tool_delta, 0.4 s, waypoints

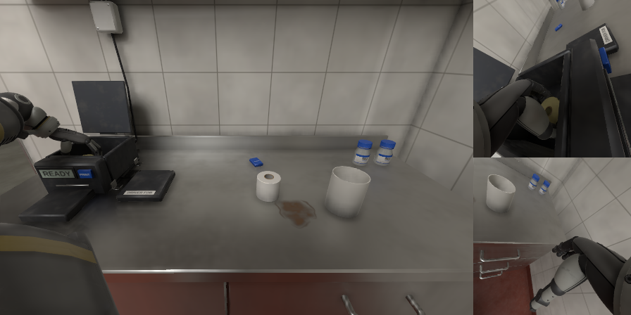R 328 177 96, -5 100 -5, 70 7 71, 81, tips 13 -10 103, 18 89 104, 3 90 105, -11 90 102, -24 88 86. L -468 283 535, 0 100 0, -82 0 -57, 45, tips 13 -12 104, 17 -69 105, 3 -69 105, -10 -64 102, -23 -65 92. Camera 343, 0 45 89, 100 0 0

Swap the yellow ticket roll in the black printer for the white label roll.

R500500500 L504496419500500500485t501483497i499511499m500507499r500500500l500500500
